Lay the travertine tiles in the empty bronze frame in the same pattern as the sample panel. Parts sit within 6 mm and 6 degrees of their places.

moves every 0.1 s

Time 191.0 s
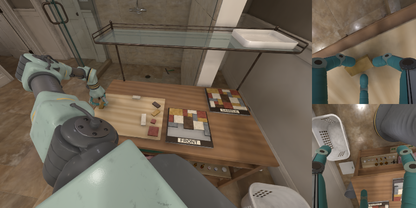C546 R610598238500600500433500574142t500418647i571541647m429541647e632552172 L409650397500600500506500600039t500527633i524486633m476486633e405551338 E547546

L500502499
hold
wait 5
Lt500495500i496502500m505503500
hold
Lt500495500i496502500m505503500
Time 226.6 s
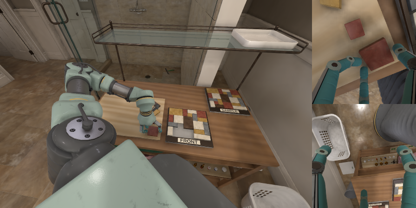C546 R610597238500600500433500574142t500418647i571541647m429541647e631551173 L491648342500600500599500484052t500573647i512493644m488493644e425565352 E547546

L500504499m499499501
Li501500501m499499501
Li501499501
Lm499500501
Li501499501m499500501
Lt500493501i498501500m502502500
Li498501500m502501500
Li498501500m502501500
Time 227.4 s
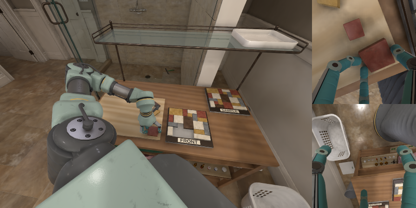C546 R610597238500600500433500574142t500418647i571541647m429541647e631551173 L491649342500600500599500484049t500568647i513493645m487493646e426566352 E547546

Lt500495500i498501500m502501500
Li498501500m502501500
Lt500496499m502501500
Lt500495500i498502500m502502500
Lt500494500
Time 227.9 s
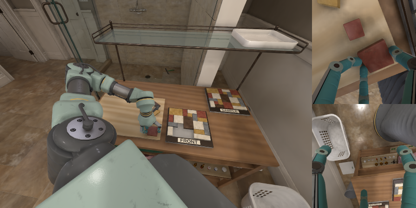C546 R610597238500600500433500574142t500418647i571541647m429541647e631551173 L491649342500600500599500484045t500565647i511493646m489493646e426566352 E547546

Lt500491500m501503500
Lt500490501m501504500
Lt500490501
Lt500490500m501506499
hold
hold
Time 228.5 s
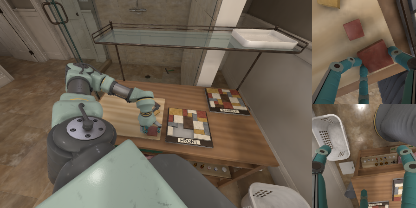C546 R610597238500600500433500574142t500418647i571541647m429541647e631551173 L491649342500600500599500484044t500563646i511492646m489492648e426566352 E547546

L499498500
L499496500
L499491500
L501487499
L506481498
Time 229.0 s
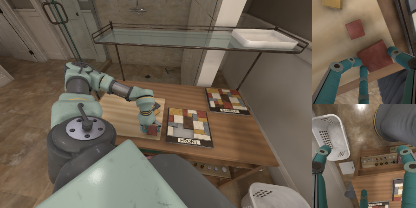C546 R610597238500600500433500574142t500418647i571541647m429541647e631551173 L491646343500600500599500484044t500562646i511491646m488492648e425565352 E547546

L514478498
L529480497
L543486496500500501500e546507520
L556493495e561512523
L563496494501500502500
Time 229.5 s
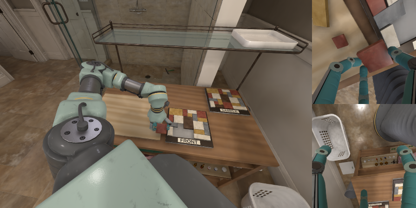C546 R610597238500600500433500574142t500418647i571541647m429541647e631551173 L507640341499600500599501484044t500562646i511491646m488492648e438567357 E547546

L567498493
L566498493
L560498494500499500500
L551498495500499500500
L536502496
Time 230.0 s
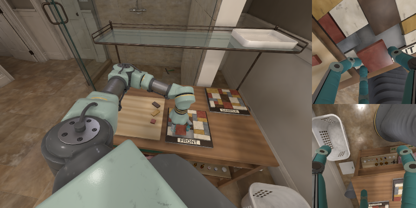C546 R610598238500600500433500574142t500418647i571541647m429541647e631551172 L532640339497600500599503485044t500562646i511491646m488492648e466572362 E547546

L522506497
L509506499
hold
hold
L499499499
hold
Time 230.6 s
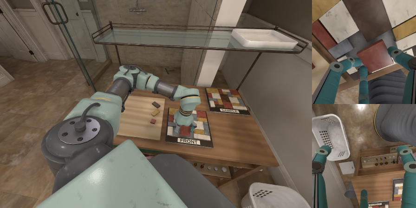C546 R610597238500600500433500574142t500418647i571541647m429541647e631551172 L537642338498600501599502485044t500562646i511491646m488492648e472573362 E547546

hold
L499502500499500500500
L498506500
L498509500499500501500
L499509500
L500506501
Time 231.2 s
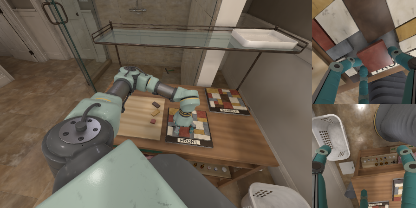C546 R610598238500600500433500574142t500418647i571541647m429541647e631551172 L536645338497600499599503485044t500562646i511491646m488492648e472575361 E547546

L500503503
L499502503
L499503501
L499504499
L499505498
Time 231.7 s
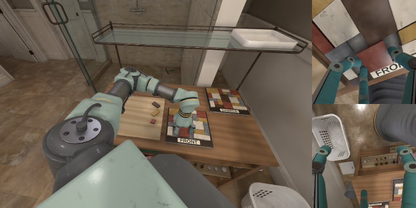C546 R610598238500600500433500574142t500418647i571541647m429541647e631551172 L536647339497600499599503485044t500562646i511491646m488492648e472576361 E547546

hold
hold
hold
Lt500505499i502499500m498499500
Lt500508499
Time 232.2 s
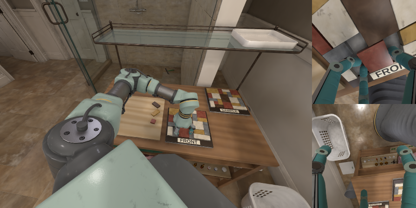C546 R610598238500600500433500574142t500418647i571541647m429541647e631551172 L536649339497600499599503485047t500565646i511491646m488492648e472577361 E547546

Lt500508499m498499500
Li502499500m498499500
Lt500501500i503500500
Lt500499501m499500499
hold
Lt500499501i501501500
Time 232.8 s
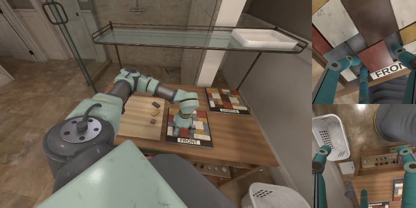C546 R610598238500600500433500574142t500418647i571541647m429541647e631551172 L536648339497600499599503485054t500570646i515491646m486491647e472577361 E547546

Lt500500501
hold
Lt500501500
Lt500502500
hold
L499499500500500499500t500502500
L498499500499500494500
L498499500499500488500t500501500
L497499499499500485500
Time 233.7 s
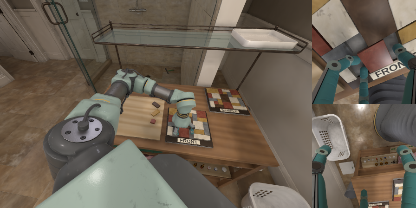C546 R610598238500600500433500574142t500418647i571541647m429541647e631551172 L536649339505600499599495485056t500573646i515491646m485491647e469577361 E547546

L498498499499500486500
L504498499499500491500
L511498498
L516499498
L516499498
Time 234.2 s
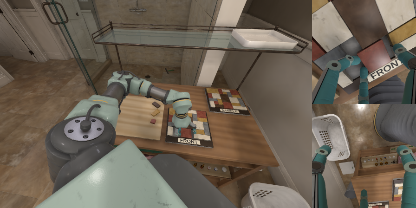C546 R610598238500600500433500574142t500418647i571541647m429541647e631551172 L540648339515599497598485485056t500573646i515491646m485491647e464579360 E547546

L511499498
L507499498m500501499
hold
hold
L498497500m499501500
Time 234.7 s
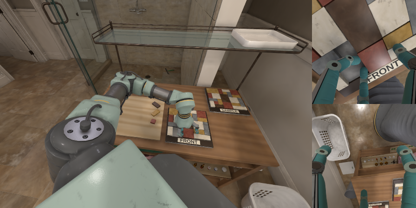C546 R610597238500600500433500574142t500418647i571541647m429541647e631551172 L543648338515599497598485485056t500573646i515491646m485491646e467580360 E547546

L496495500
hold
hold
Lm500499500
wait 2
L499493499t500481500i509495486m491495486
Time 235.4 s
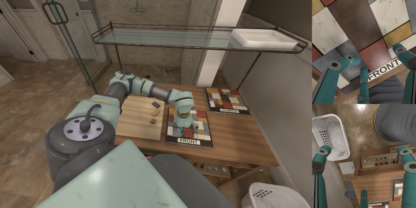C546 R610598238500600500433500574142t500418647i571541647m429541647e631551172 L542647338515599497598485485056t500573646i515491646m485491646e466579360 E547546

L498486500t500477500
L493480502500501500500t500480499
L486479506501502501500t500487500
L472485512501504503500t500488496
L459492518501505504500t500488492
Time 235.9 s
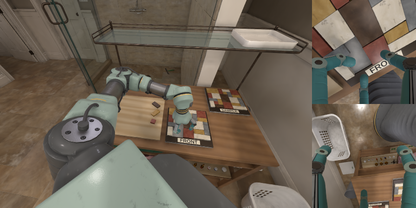C546 R610598238500600500433500574142t500418647i571541647m429541647e631551172 L538641340514599498598486483050t500545646i524487632m476487632e462575361 E547546

L446497524501507505500t500494495
L439499527501508506500t500503503
L435499529501509506500t500499499
L436499528502509506500t500492493
L441501526502508506500t500489489
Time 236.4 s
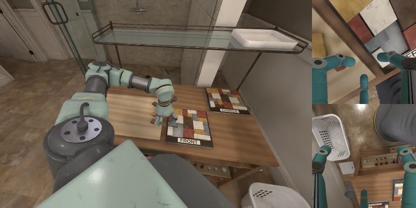C546 R610597238500600500433500574142t500418647i571541647m429541647e631551172 L513641352506600498596494472045t500536640i524486632m476486632e441567358 E547546

L450505522502507505500t500492493
L465510516501505504500
L478513509
L490510504t500499500
Lt500499500
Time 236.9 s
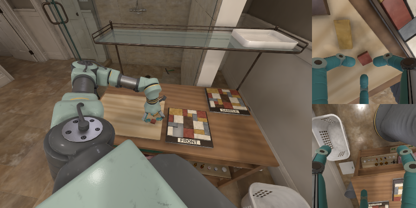C546 R610597238500600500433500574142t500418647i571541647m429541647e631551173 L498645359500600500594500465040t500528633i524486632m476486632e431565355 E547546

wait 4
L500498498
hold
hold
hold
L500506499
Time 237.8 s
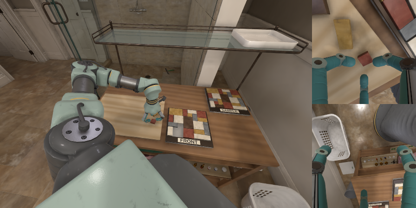C546 R610597238500600500433500574142t500418647i571541647m429541647e631551173 L498645359500600500594500465039t500528633i524486632m476486632e431565355 E547546

L500513499
L500516499
L500513499
L499507499
L499503499
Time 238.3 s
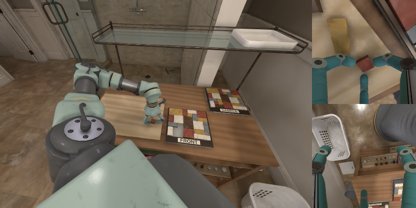C546 R610597238500600500433500574142t500418647i571541647m429541647e631551172 L498651359500600500594500465039t500528633i524486632m476486632e432567355 E547546

hold
L500499499
hold
Lt500496500i496502500m503502500
Lt500495500m504502500
Li496502500m504502500
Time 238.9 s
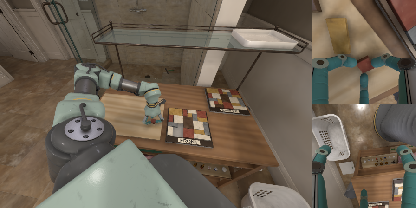C546 R610597238500600500433500574142t500418647i571541647m429541647e631551172 L498651359500600500594500465032t500524633i521488632m479488632e432567355 E547546

Lt500497500i496502500m504502500
Lt500502500i499500500m501500500
Lt500500499i497502498m503502498
Lt500498498i496502497m504502497
Li495502497m505502497
Lt500497499i495502498m505502498
Lt500498499i496502498m504502498
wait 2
L499492499
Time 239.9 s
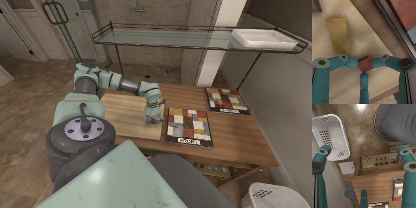C546 R610597238500600500433500574142t500418647i571541647m429541647e631551173 L498651359500600500594500465030t500523632i520489632m480489632e432567355 E547546

L500485499
L506478497500499500500
L514477493500498500500
L528481486500495500500
L542487480500493500500
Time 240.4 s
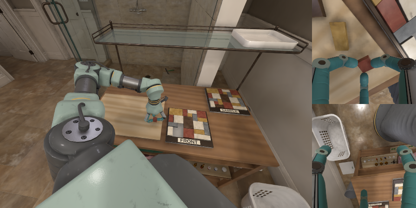C546 R610597238500600500433500574142t500418647i571541647m429541647e631551173 L502644357500600500595500467030t500523632i520489632m480489632e434566356 E547546

L555493474500490500500
L561496472500489500500e564514515
L559498472500489500500
L550499475500491500500
L535503482500494500500
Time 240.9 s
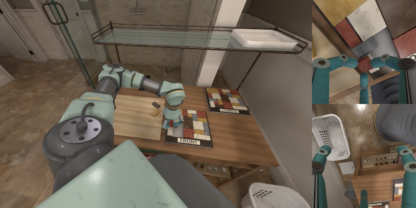C546 R610598238500600500433500574142t500418647i571541647m429541647e631552172 L526643346500600500598500482030t500523632i520489632m480489632e458572361 E547546

L521507489500496500500
L509508495
L503504498
L500501499501500499500
hold
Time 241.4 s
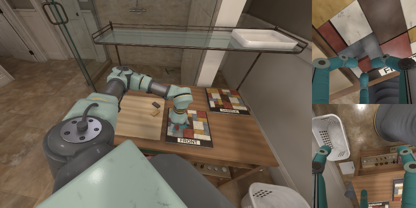C546 R610598238500600500433500574142t500418647i571541647m429541647e631552172 L532645343500600500599500485030t500523632i520489632m480489632e464575361 E547546

L499499499
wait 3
L499498500
hold
hold
L498503500
L498507500
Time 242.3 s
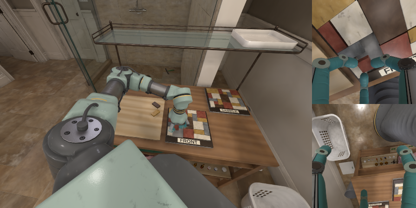C546 R610598238500600500433500574142t500418647i571541647m429541647e631552172 L531646343501600500599500485030t500523632i520489632m480489632e464575361 E547546

L498509500
L499509500
L498506501
L497504502
L497503502
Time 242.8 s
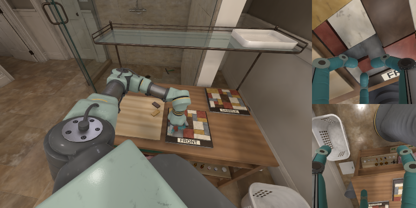C546 R610598238500600500433500574142t500418647i571541647m429541647e631552172 L531649344500600500599500485030t500523632i520489632m480489632e463576361 E547546

L498504501
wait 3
L499499499
hold
Li497502499m503501499
Lt500499500i499501500m501500500
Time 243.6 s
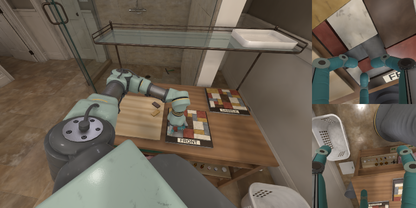C546 R610598238500600500433500574142t500418647i571541647m429541647e631552172 L530650344500600500599500485030t500524632i520489632m480489632e463577361 E547546

Lt500501500i501500500m499500500
Lt500503500i502499500m498499500
Lt500504500i503498500m497498500
Li503498500m497498500
hold
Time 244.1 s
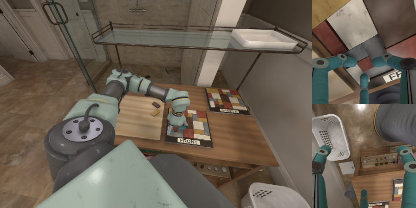C546 R610598238500600500433500574142t500418647i571541647m429541647e631552172 L530650344500600500599500485037t500527632i523487633m477487632e463577361 E547546

Lm499499500
Li501499500
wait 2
L500492499
L499486500500499500500
L495480506500495500500
L488479513500490500500
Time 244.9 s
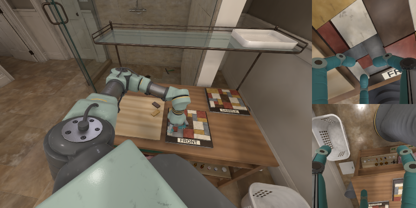C546 R610598238500600500433500574142t500418647i571541647m429541647e631552172 L530647345500600500599500486039t500528632i524486633m476487632e462575361 E547546

L478484528500479500500
L467491541500469500500
L457497555500459500500
L452499561500454500500
L454499559500456500500
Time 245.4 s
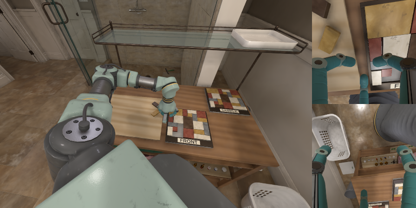C546 R610598238500600500433500574142t500418647i571541647m429541647e631552172 L517643363500600500595500532039t500528632i524486633m476487632e447571360 E547546

L459500550500462500500
L471503535500473500500
L482505521500483500500
L492505509
hold
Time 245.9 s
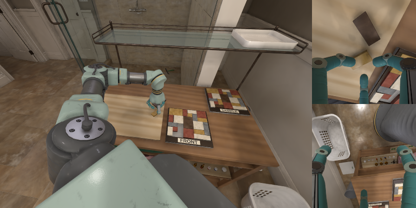C546 R610598238500600500433500574142t500418647i571541647m429541647e631552172 L505645378500600499575500566039t500528632i524486633m476487632e439570357 E547546

hold
hold
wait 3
L501498499
hold
hold
